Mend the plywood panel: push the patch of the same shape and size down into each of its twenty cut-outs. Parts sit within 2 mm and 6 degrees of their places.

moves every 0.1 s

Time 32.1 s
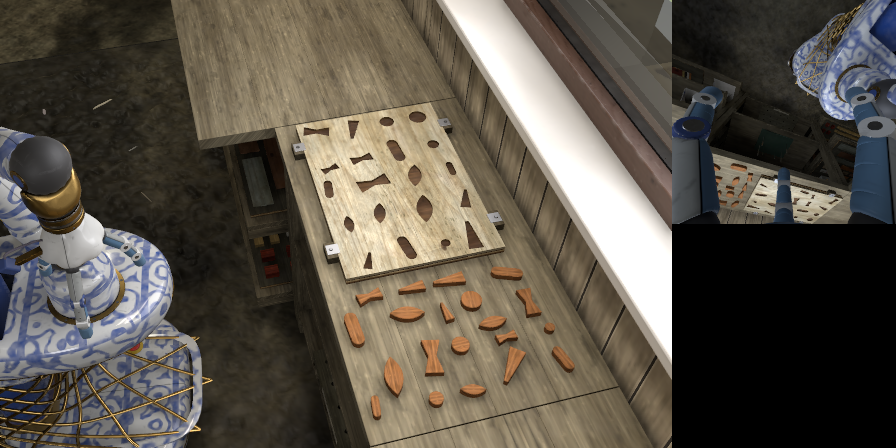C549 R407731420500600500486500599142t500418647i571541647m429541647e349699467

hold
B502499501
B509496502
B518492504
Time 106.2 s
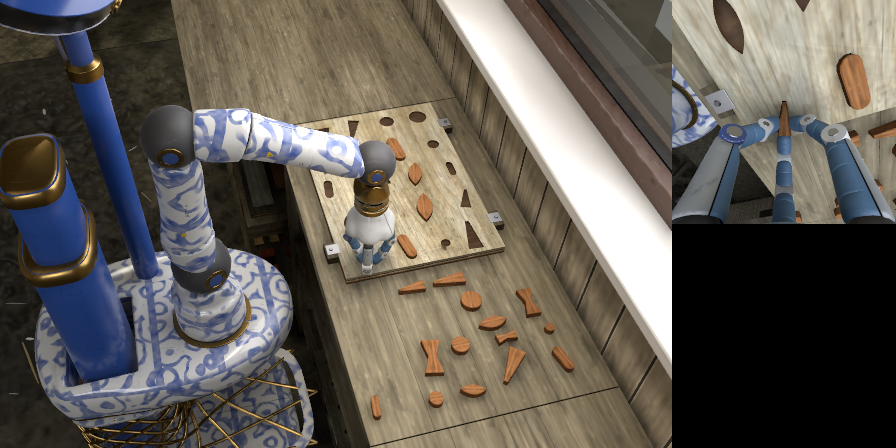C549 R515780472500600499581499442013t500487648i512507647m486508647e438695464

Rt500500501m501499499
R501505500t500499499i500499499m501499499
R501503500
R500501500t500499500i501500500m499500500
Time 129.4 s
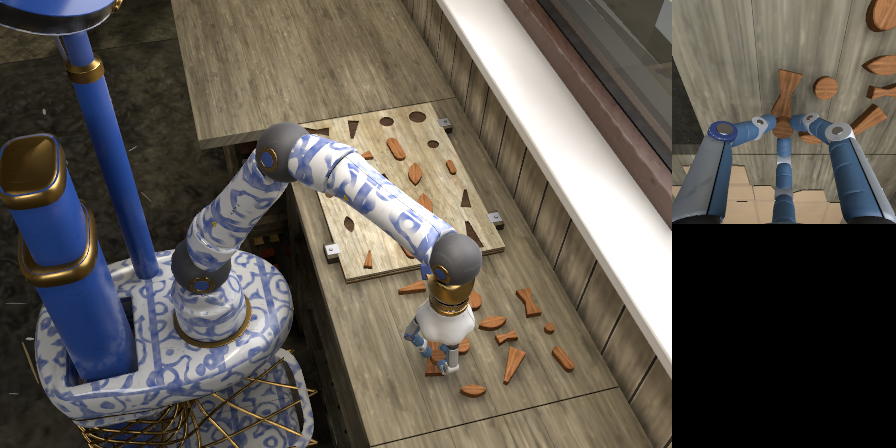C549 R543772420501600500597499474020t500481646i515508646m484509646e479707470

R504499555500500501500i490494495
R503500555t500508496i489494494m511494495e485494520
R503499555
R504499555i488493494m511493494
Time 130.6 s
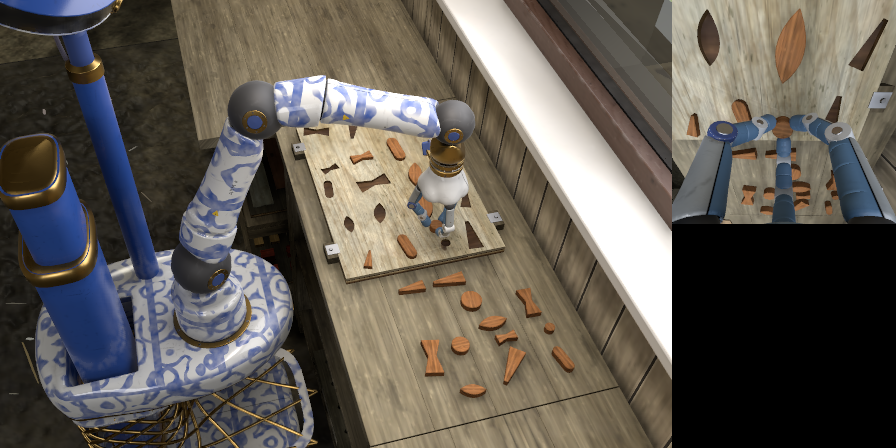C549 R549772492500600500597500474019t500481646i514508646m484509646e468704492

R503500554
R503500554
R504501554
R504501555
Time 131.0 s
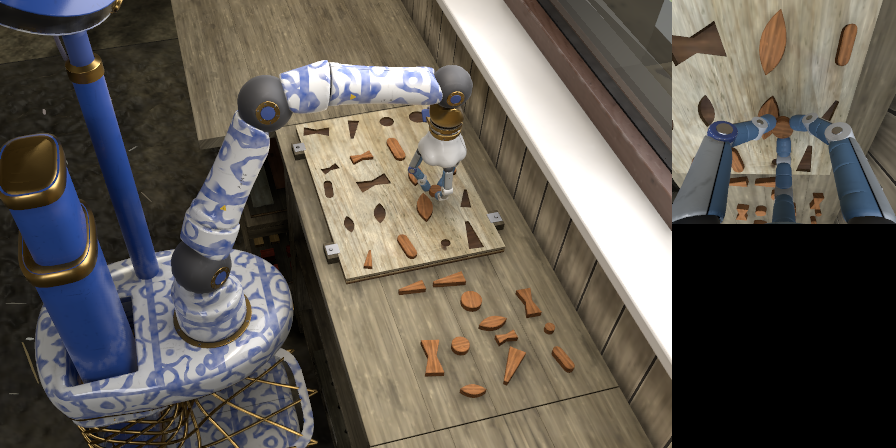C549 R550772515500600499597500474019t500481646i514508646m484509646e471709501

R504501554
R503501554
R503501554
R503502550
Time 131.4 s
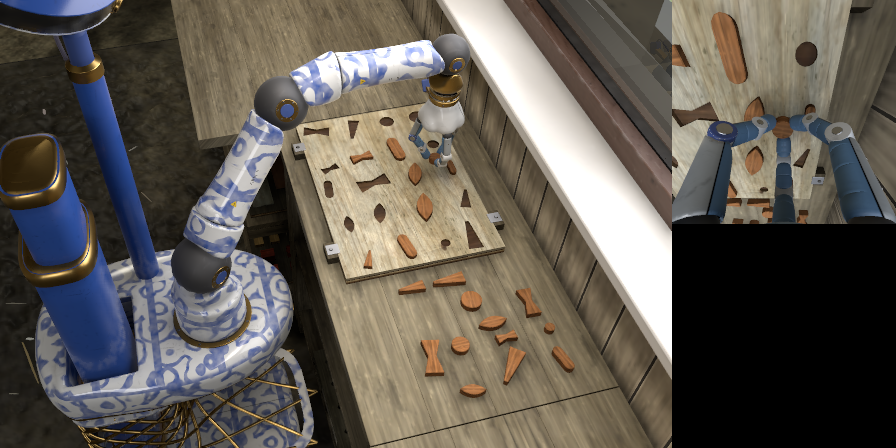C549 R552772539500600499597500474019t500481646i514508646m484509646e477718511

R503505545
R503507535
R502509525
R501508514
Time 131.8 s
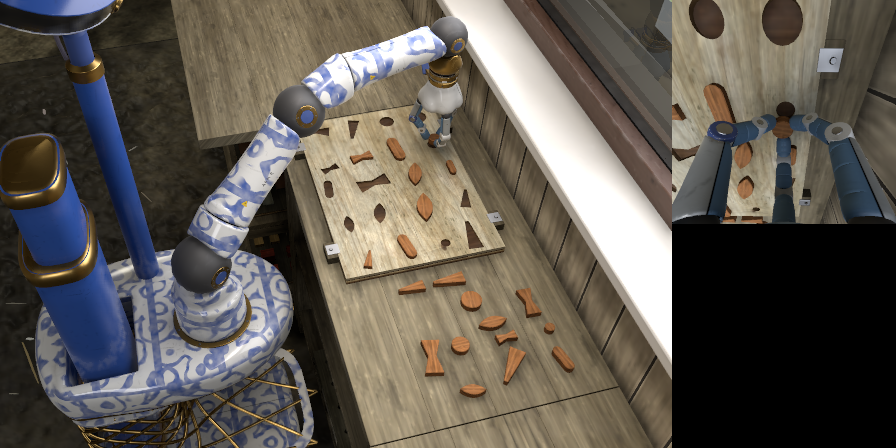C549 R553775555500600499596499474019t500481646i514508646m484509646e483728518

R500507507
R500504502
hold
hold
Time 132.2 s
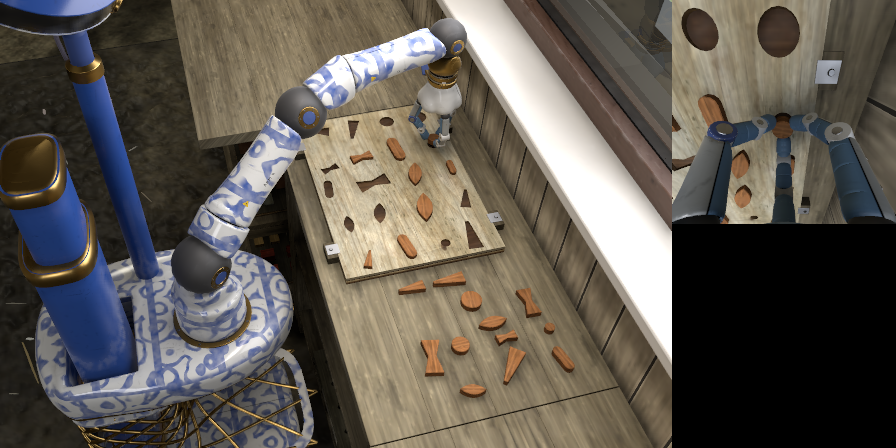C549 R553777557500600500597500474019t500481646i514508646m484509646e484729518

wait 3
Rt500511495m513492493
hold
hold
R500502500
R500504500
R500505500
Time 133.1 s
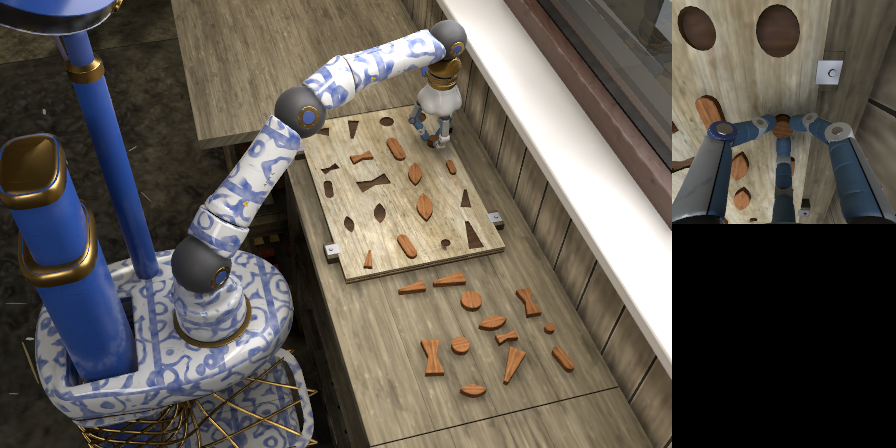C549 R554778557500600500597500474019t500481646i514508646m484509646e483728518

R500505500
R500504500
R500504500
hold
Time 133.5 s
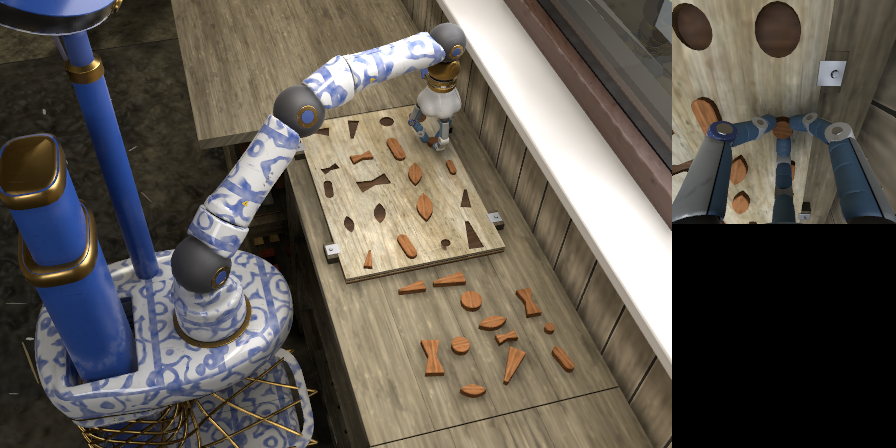C549 R554779557501600500597499474019t500481646i514508646m484509646e483728519

hold
R500501500t500508496i491494495m510494495
R500500500t500503499i497498499m503498499
Rt500499500i501500500m499500500
Rt500499500i501501500m499501500
R500500500t500498500i501501500m499501500
R500498499t500498500i502501500m498501500
R500490499t500498500i502501500
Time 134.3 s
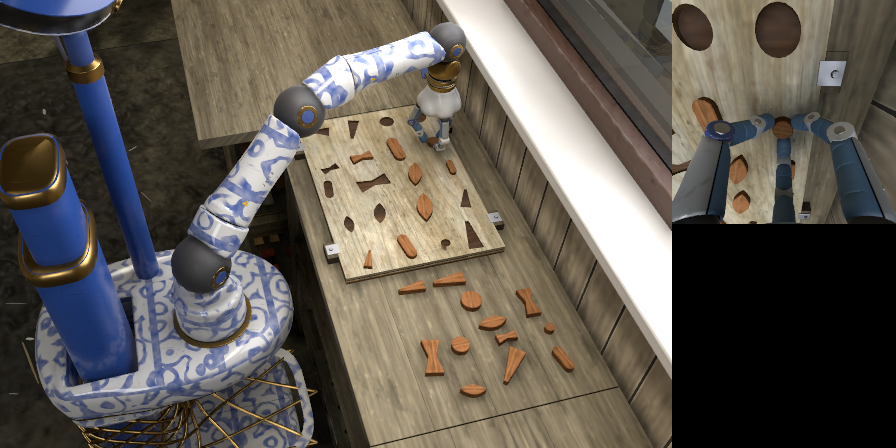C549 R553779557500600500597500474024t500479646i516509646m482510646e483728519

R500484500t500499500
R500489500i503502500m499501500
R500496500t500499500i503502500m499501500
Rm498501500
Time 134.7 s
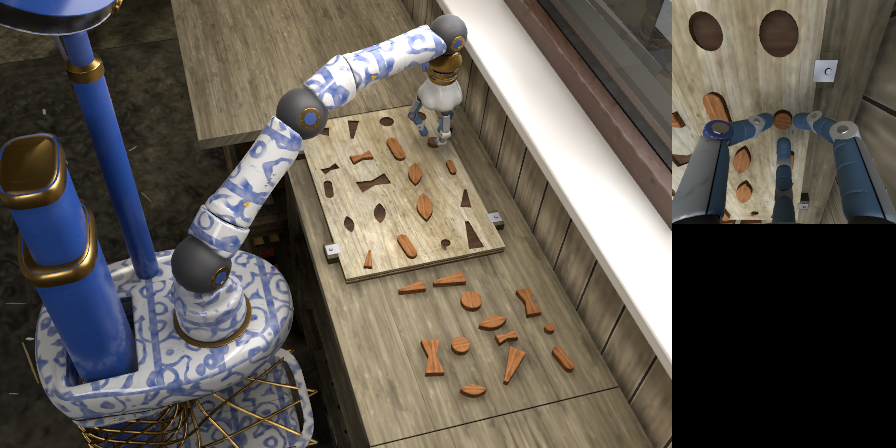C549 R553774557501600500597499474028t500478646i518510646m481511646e484729518

hold
Rt500501501i498499501m502499501
R500499500t500503500i496498500m504498500
R500498500t500504500i496498500m504498500
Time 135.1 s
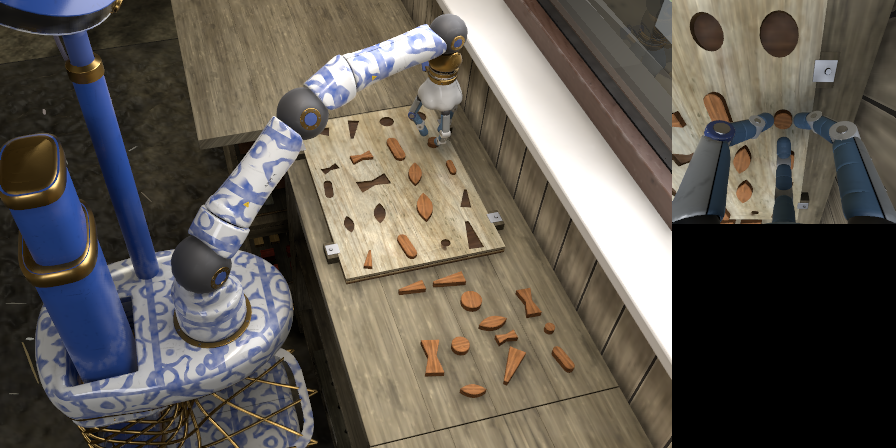C549 R553774557500600500597500474026t500479646i518510647m482510647e484729518

Rt500505500i495497500m505497500
Ri496498500m504498500
Rt500504500i496498500m504498500
R499500500t500504500i495497500m505497500
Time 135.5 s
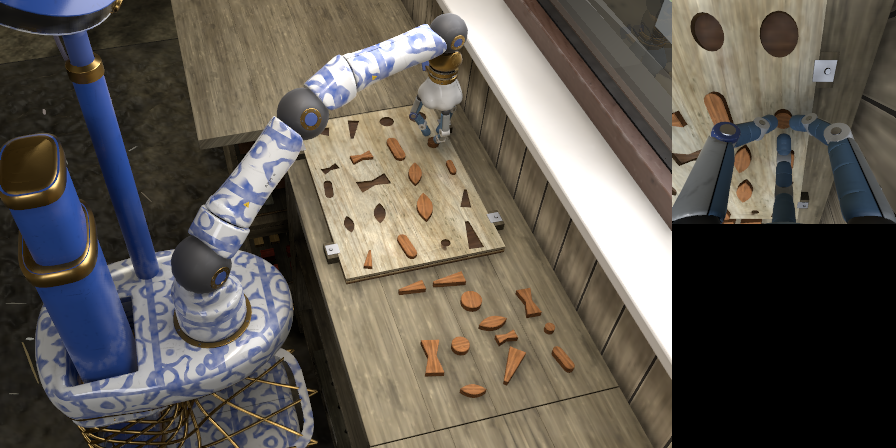C549 R553774557500600500596500474016t500484646i513508647m486508647e485729518

Rt500504500
R500501500t500504500i495497500m505497500
R500502499t500504500i495497500m505497500
R500503499t500504501i495497500m505497500
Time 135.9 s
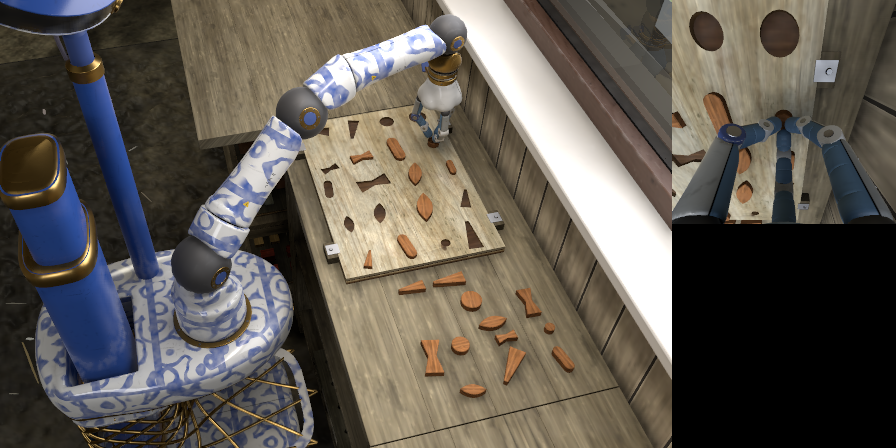C549 R553775557500600500596500474004t500489646i508505647m492505647e484729518

R500506500t500504500i495497499m505497499
R500510500t500505500i496498499m504498499e496501505
R499512500i498499499m502499499
R500515500t500505497i492496496m508496496
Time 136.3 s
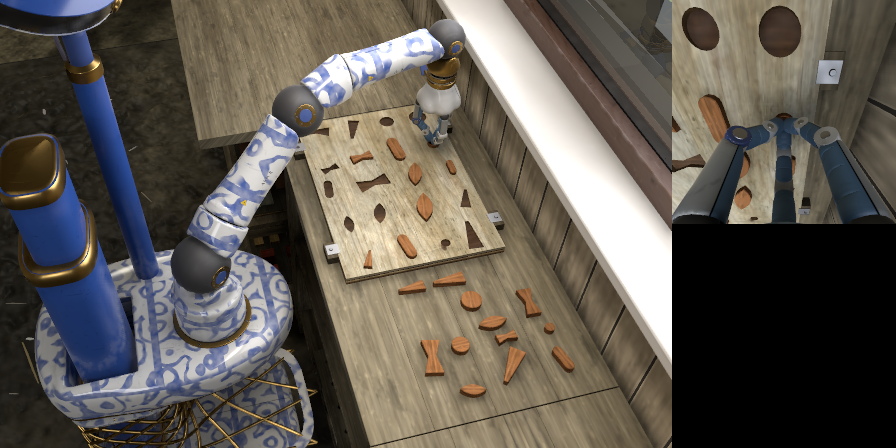C549 R553777557501600501597499474000t500492647i507504647m494504647e483728519

R500517500t500511494i485491491m515492491
R501520501t500515491i479488486m521488486
R500520501
R501520501
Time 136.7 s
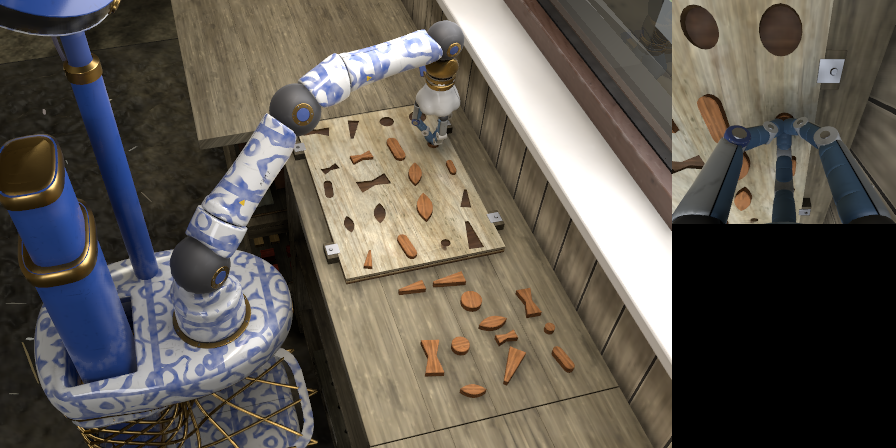C549 R553777557502600501597499474000t500493646i505503646m495503646e482727519

hold
hold
R501503498t500511494i483491489m516491489
R501489492t500498498i497499496m502499496
R501484478500502501500t500483500i513509500m486508500
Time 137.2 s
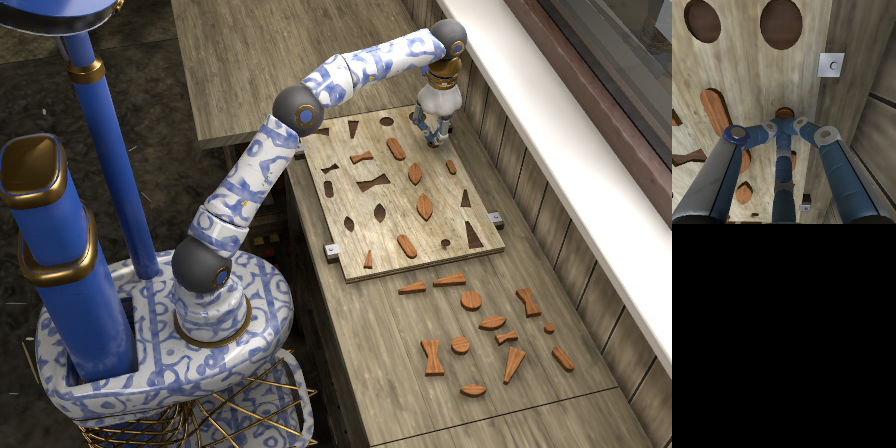C549 R553774554500600500596500474000t500491645i506503645m494503645e482728518

R501487465500505500500t500479501i519512501m481512501
R502495455500506500500i518511502
R501497450500506500500
R501498448499505500500
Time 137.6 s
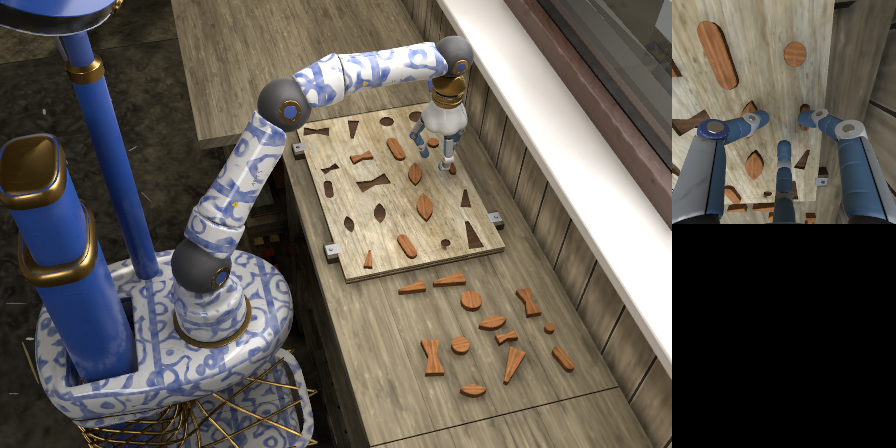C549 R554772534500600501594500465040t500471647i524514647m476514647e477718510

R501499448499505500500m498501500
R501499448499506500500
R501499448499506500500e494489485
R502499449499506500500
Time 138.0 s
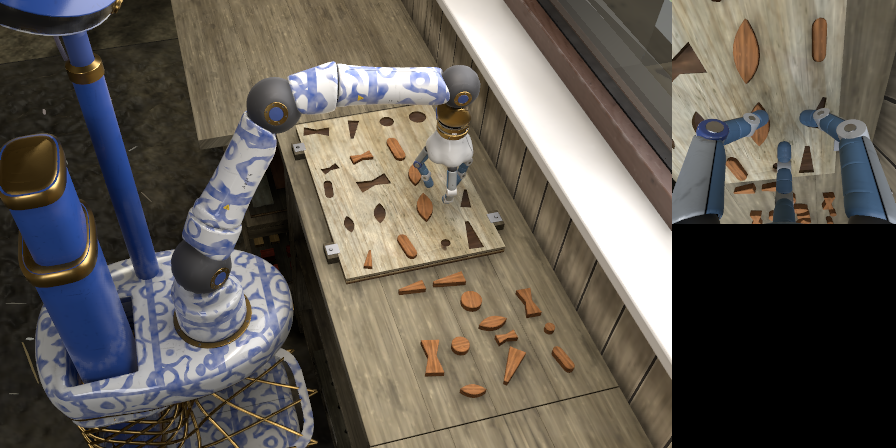C549 R554772514500600500591500459042t500471647i525514647m475515647e474711502

R501499449500506500500
R501500447500505500500
R502500448499505500500
R502500449499506500500
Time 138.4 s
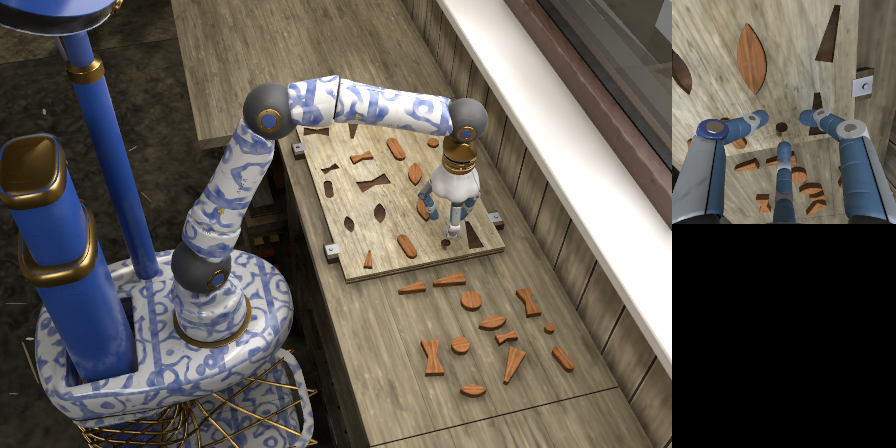C549 R554772489500600500587500450042t500471647i525515647m475515647e473708494

R501499448499506500500
R501499448500505500500
R501500449500505500500
R501500448499506500500e510503489
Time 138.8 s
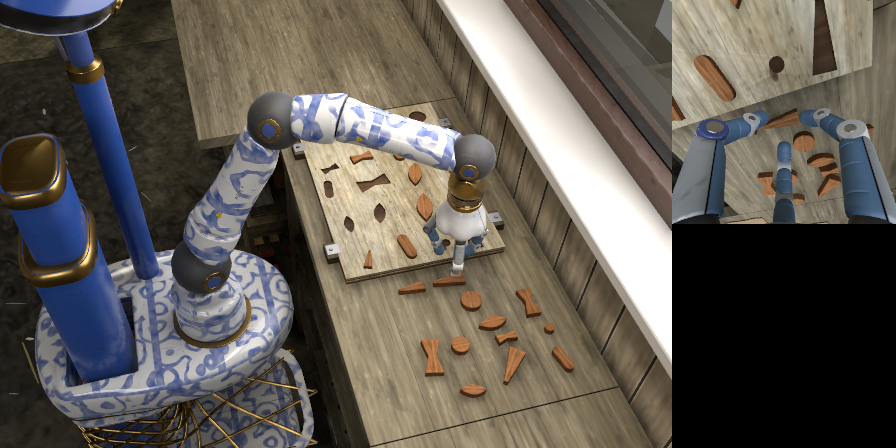C549 R554772466500600501582500443042t500471647i525515647m475515647e476707487

R502500448499506500500e513504489
R502501449499505500500e514505486
R501501448500505500500e515506484
R501504451500506500500
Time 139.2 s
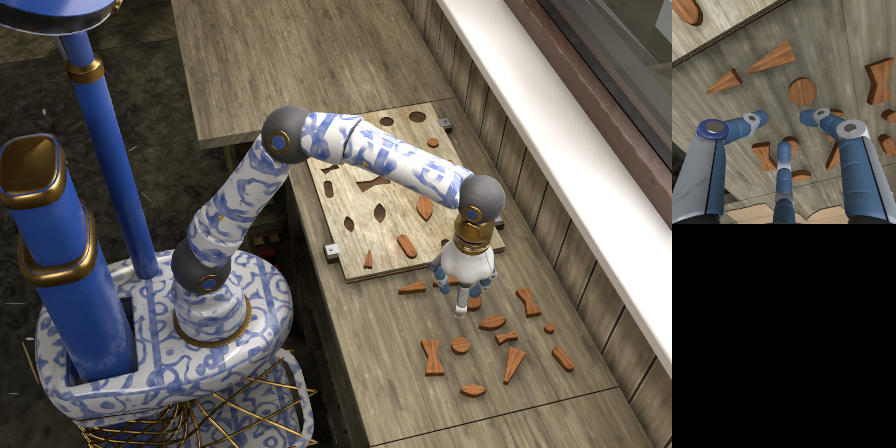C549 R555773443500600501577501436042t500471647i525515647m475515647e482709481

R501506455499506500500
R501510466499505500500
R500511476500505499500
R500510487500505499500
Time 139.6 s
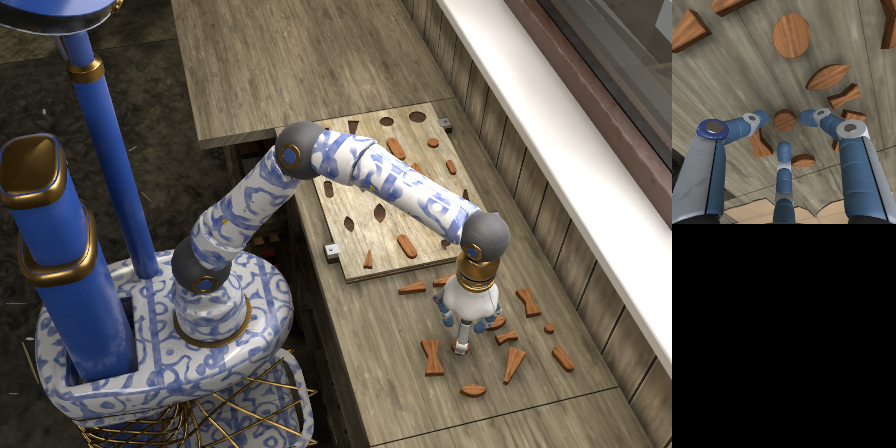C549 R555777430500600501572500430042t500471647i525515647m475515647e487712475

R500508494499505500500
hold
R500501500
hold
hold
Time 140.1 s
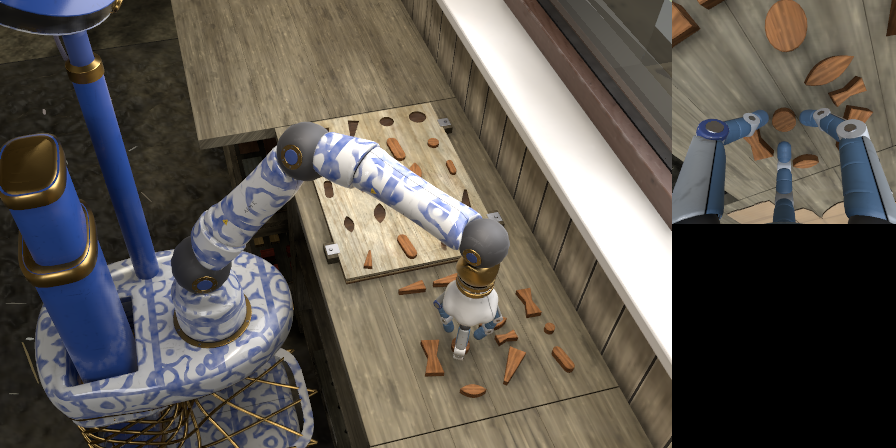C549 R555778429500600500569500428042t500471647i525515647m475515647e488713475

hold
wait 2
R500506500
R500512500
R500511500
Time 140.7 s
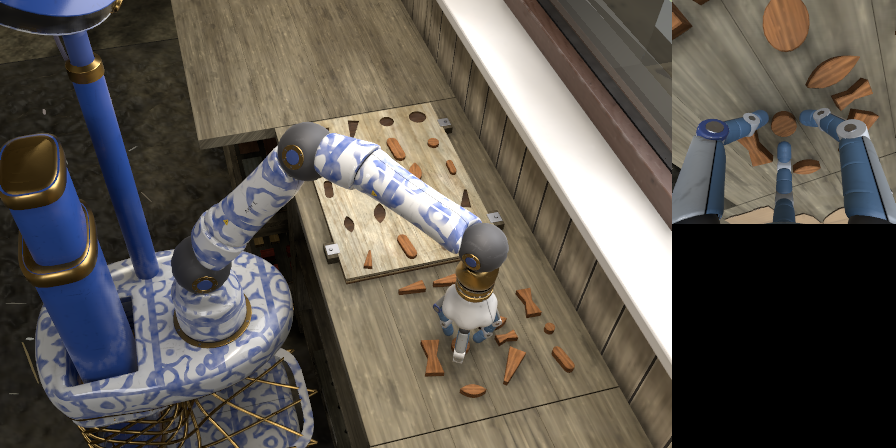C549 R555782429500600500569500428042t500471647i525515647m475515647e489713475

R500507500
hold
hold
hold
Rt500506500i495497500m505497500
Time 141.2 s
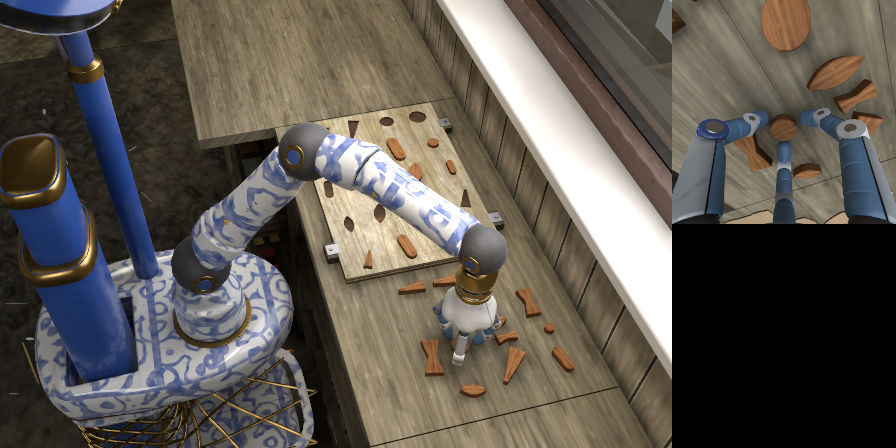C549 R555783429500600500569500428042t500471647i525514647m475515647e489713476

hold
Rt500506500i495497500
Rt500505500i495497500m505497500
Rt500504498i495497498m505497498
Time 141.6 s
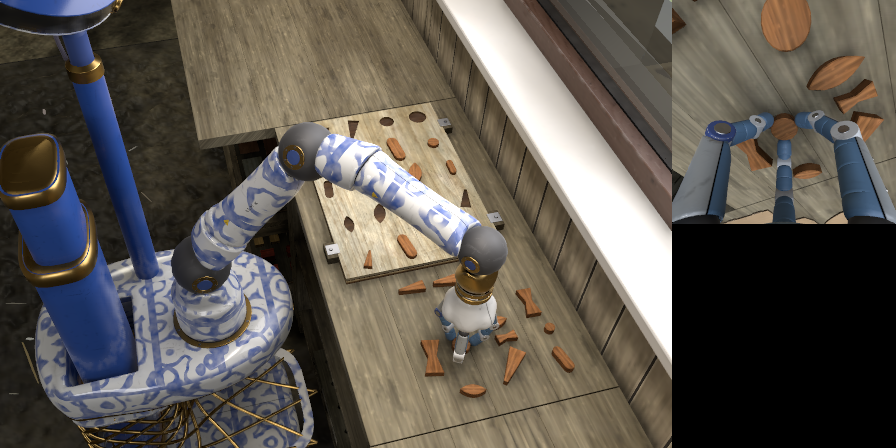C549 R555783429500600500569500428030t500478647i520512647m480512647e489713476

Rt500508496i490494495m510494495
Rt500512495i485491492m515491492
Rt500512495
hold
hold
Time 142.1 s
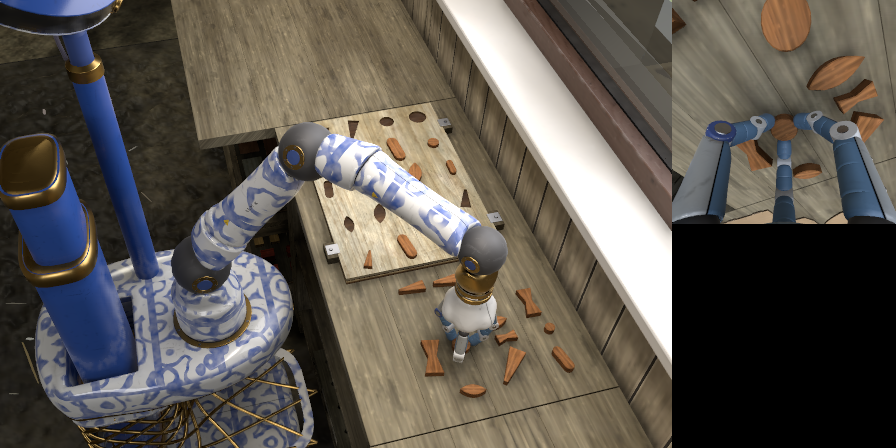C549 R555783429500600500569500428026t500479646i518510646m481511646e489713476

R500491500
R499481502
R498477513
R496478526
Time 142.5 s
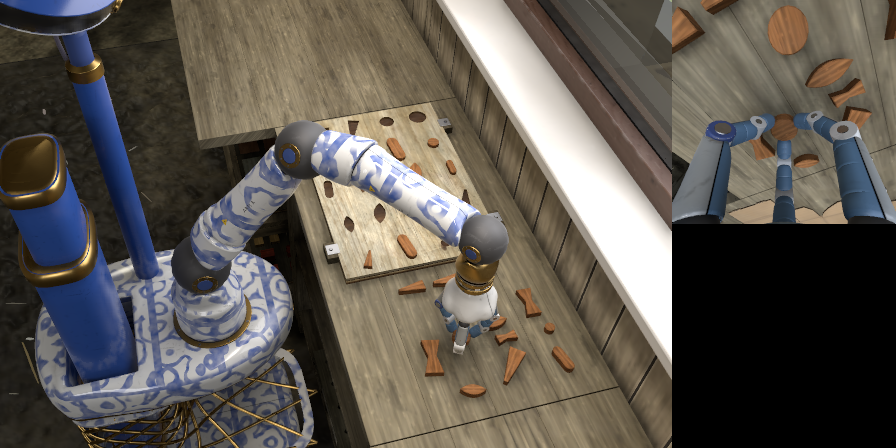C549 R554777431500600500569500428026t500479646i518510646m481511646e487712476

R493483539
R490490547
R490496552e476490520
R490498552e478492518
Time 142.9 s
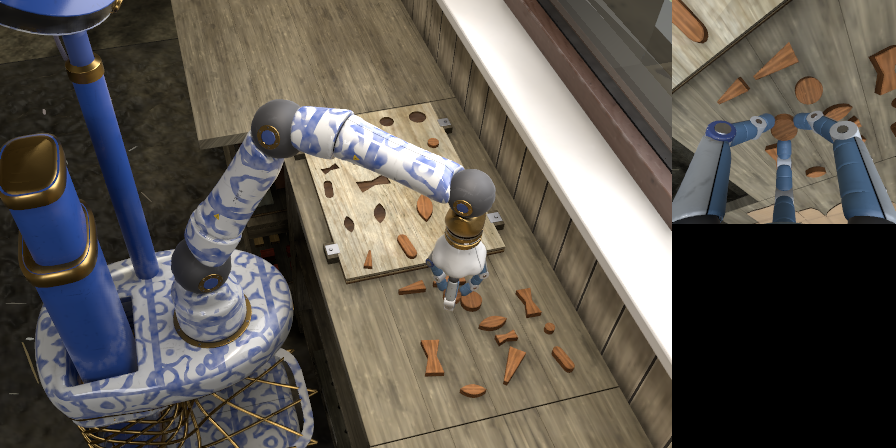C549 R551772451500600500569499428026t500479646i518510646m481511646e477706483

R491499552e479492514
R490499552e480493512
R490500552
R490500552
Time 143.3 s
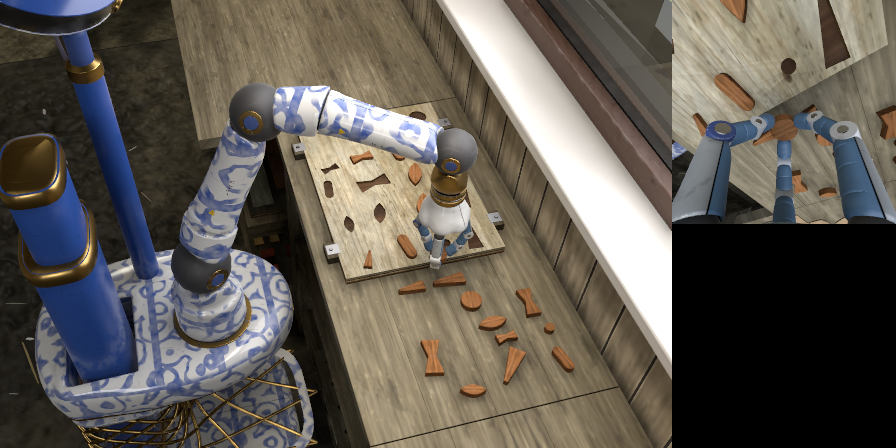C549 R547772474500600499569499428026t500479646i518510646m481511646e468703489

R490500551
R490500551
R490500552
R490500552
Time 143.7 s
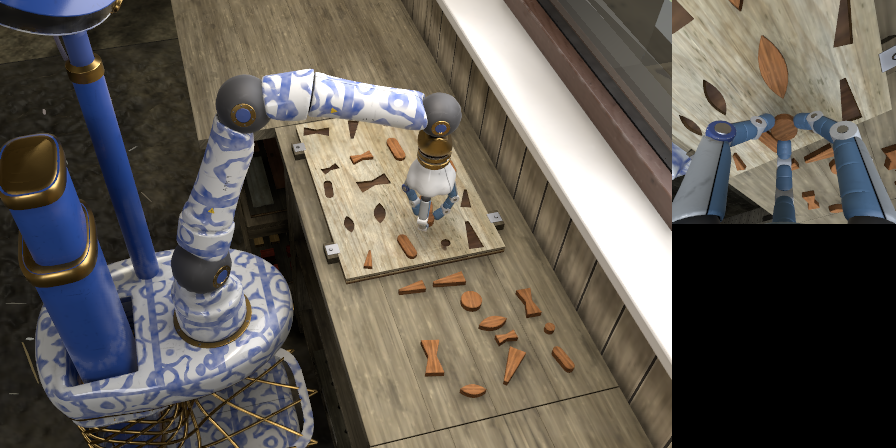C549 R543772496500600500569500428026t500479646i518510646m481511646e462703493

R490500551
R490500551
R490500552e497507520
R490500552
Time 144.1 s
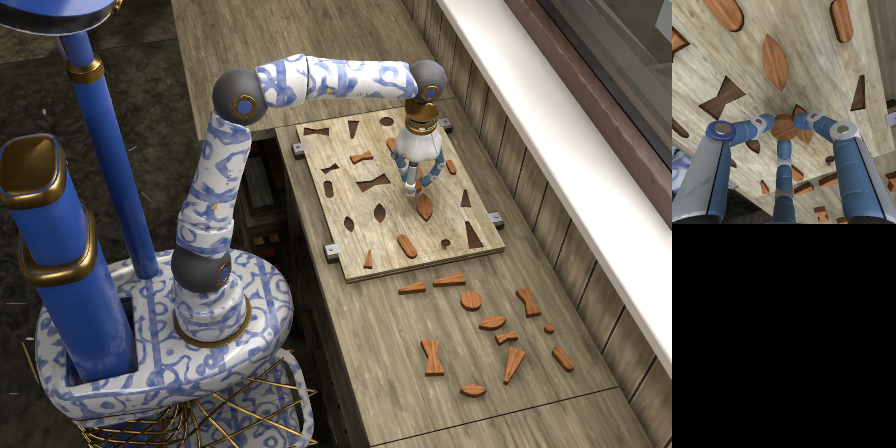C549 R539772519500600500569500428026t500479646i518510646m481511646e460704500

R490500551
R491500551
R491501551
R490501551
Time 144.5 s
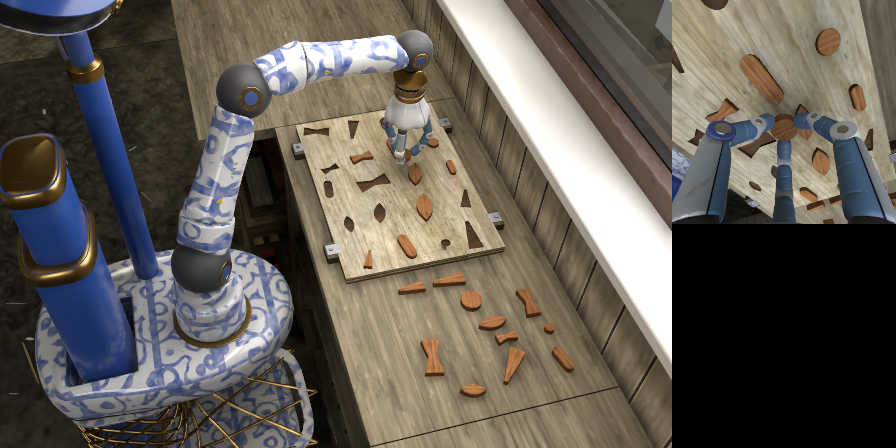C549 R535772539500600499569499428026t500479646i518510646m481511646e460709510

R490501551
R490501551
R491503548
R491505544
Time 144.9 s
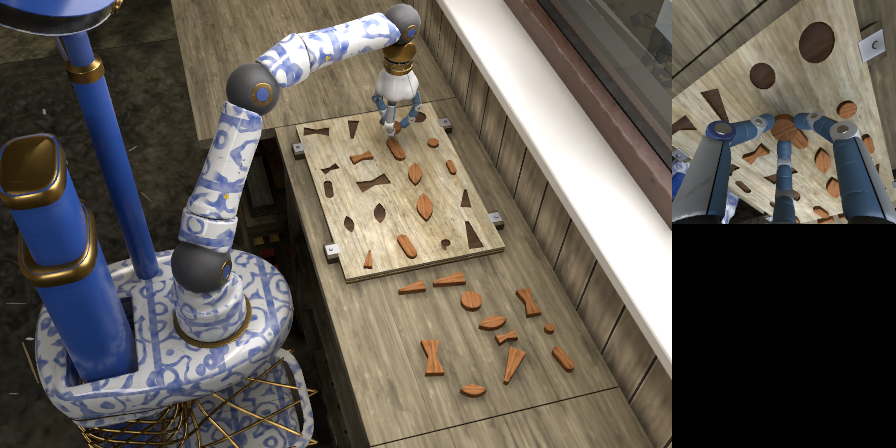C549 R531772563500600499569499428026t500479646i518510646m481511646e463717520

R493507535
R495508525i486493493m514491492
R498508514
R499507506
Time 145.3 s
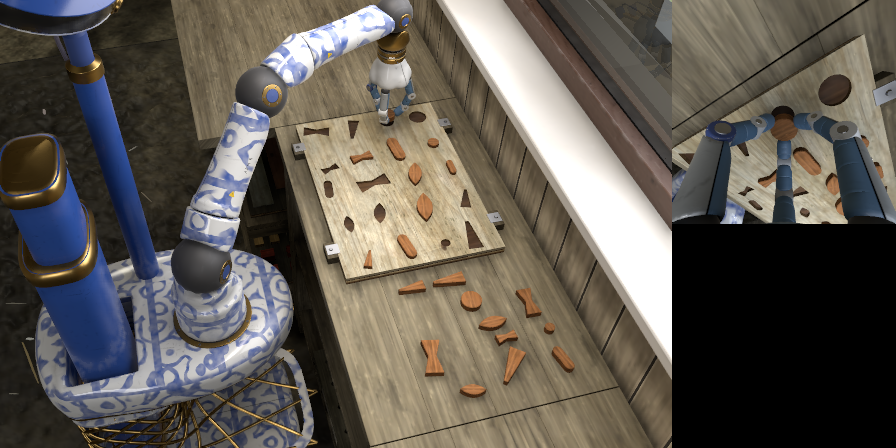C549 R529775575500600500569499428026t500479646i518510646m481511646e466723525

hold
R500501500
hold
hold
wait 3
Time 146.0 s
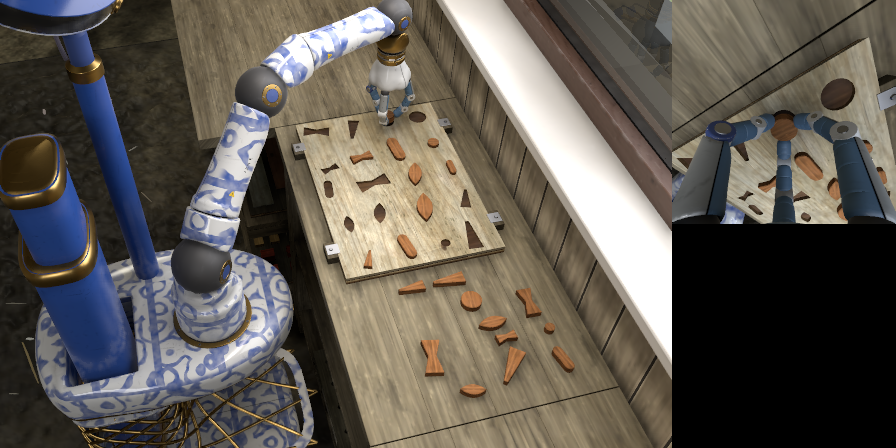C549 R528777576500600500569500428026t500479646i518511646m481511646e465723526

R500502500
R500505500
R500505500
R500504500
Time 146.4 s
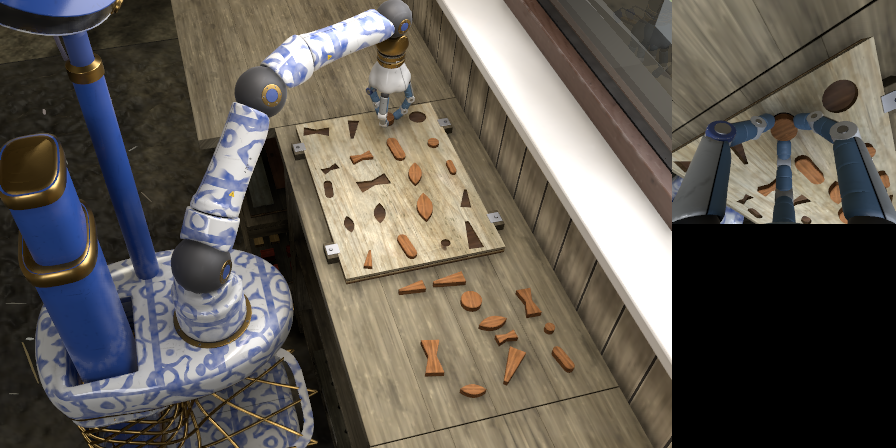C549 R529778576500600500569500428026t500479646i518511646m481511646e465723526

R500504500e498502504
R500504500
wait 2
R500501500t500508497i490494496m511494496
R500500500t500503499i496498499m504498499
Rt500499500i501500500m499500500
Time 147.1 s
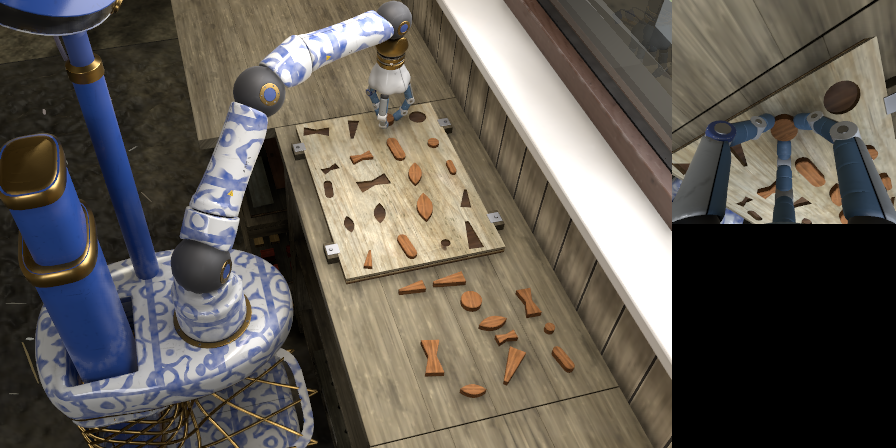C549 R528779576500600500569500428028t500479646i519511646m481512646e464723527

Rt500499500i501500500m499500500
R500500500t500498500i501501500m499501500
R500498500t500498500i502501500m498501500
R500491500t500497500i502502500
R500484499
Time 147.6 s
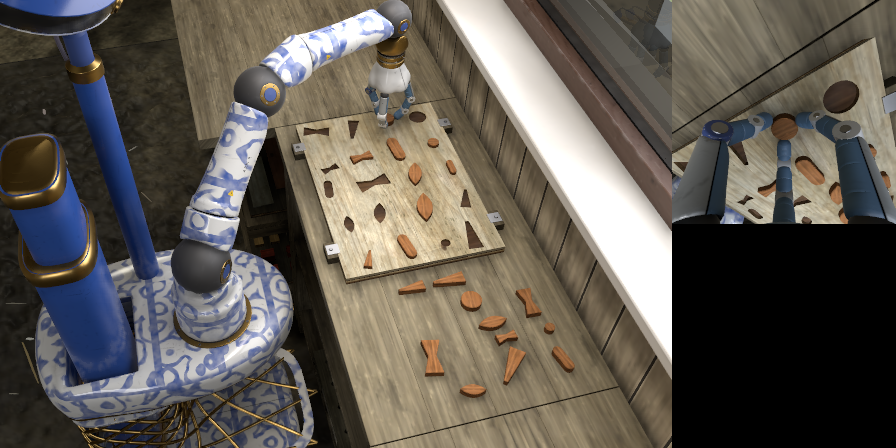C549 R528777576500600500569500428033t500476646i521512646m478513646e465723526

R500488499t500498500i502501500
Rt500498500m499501500
hold
Ri501501500m499501500
R500499500t500502500i498499500m502499500
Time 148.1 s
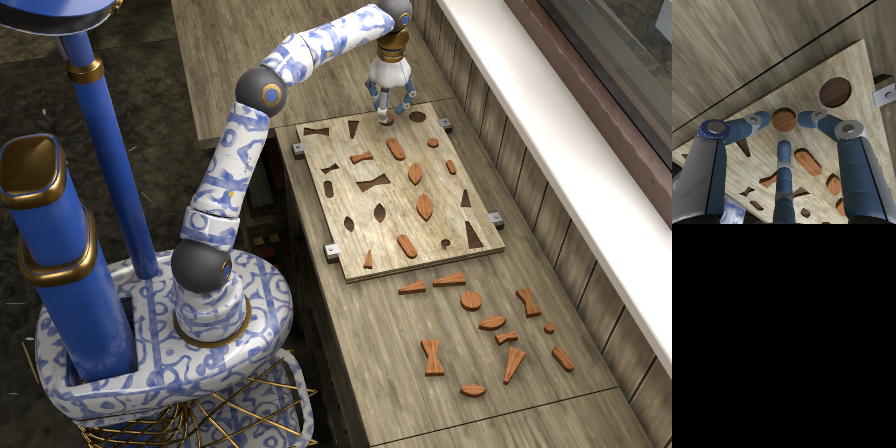C549 R528774576500600500569500428037t500473646i523513646m477514646e465723526

R500498500t500504500i496498500m503498500
R500498500t500504500
Rt500504500i496497500m503498500
Rt500504500i496497500m503498500
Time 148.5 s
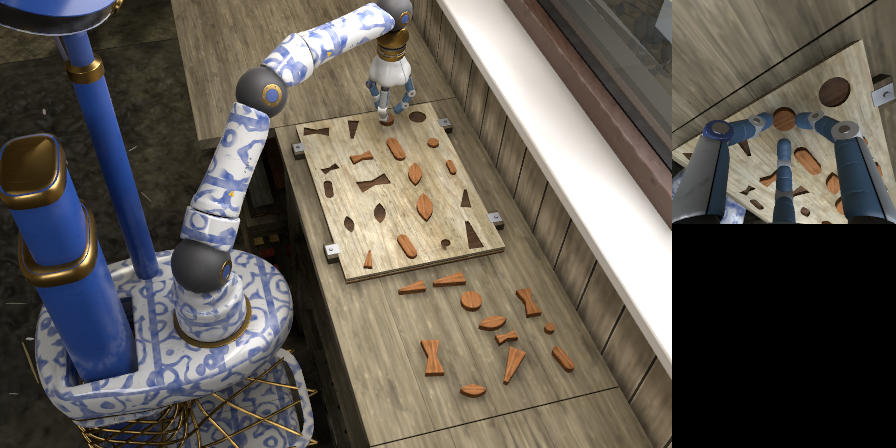C549 R528774576500600500569500428029t500477646i519511646m480512646e466723526

Rt500504500i496497500m503498500
Rt500504500i496498500m503498500
Rt500504500i496498500m504498500
R501501500t500504500i496498500m504498500
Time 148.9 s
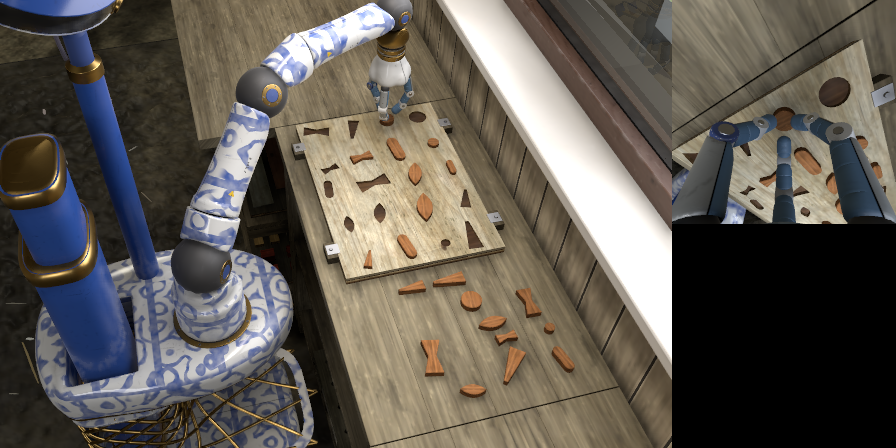C549 R528774576500600500569500428020t500482646i515508647m484510646e466723526

Rt500504500i496498500m504498500
R500501500t500504500i496498500m504498500
Rt500504500i496497500m504498500
R500502500t500504500i496497500m504497500
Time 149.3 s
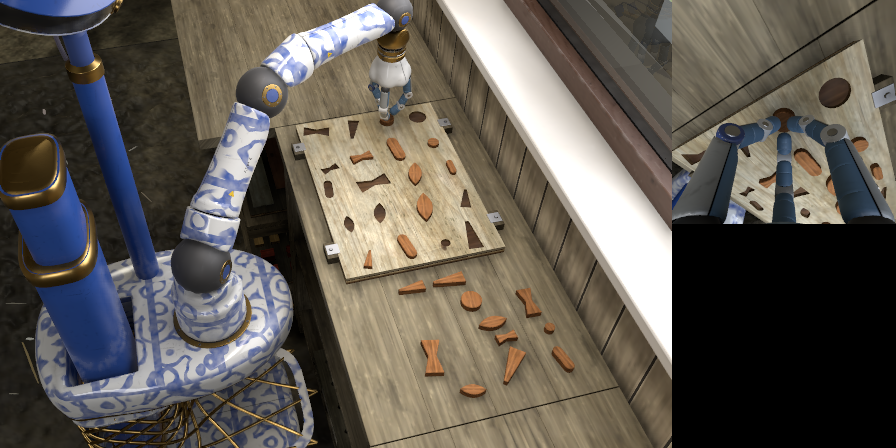C549 R529774576500600500569500428010t500487646i510506647m488507646e466724526

R500506499t500504500i495497500m504497500
R500510499t500504500i495498500m504497500
R500512500t500504500i495498500m504498500
R500515500t500505500m504498500
